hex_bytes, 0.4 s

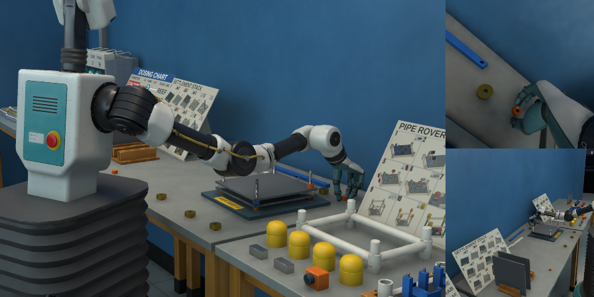R 375 601 1988, 0 100 0, 81 0 59, 26, tips 15 24 125, 24 66 125, 6 63 125, -10 40 66, -21 40 59. Base. Camera 615, 0 22 98, 100 0 0

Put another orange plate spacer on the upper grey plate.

800800800800800800E3D7FF83B7F98007C08017FC7B0801800800800800800800800800800
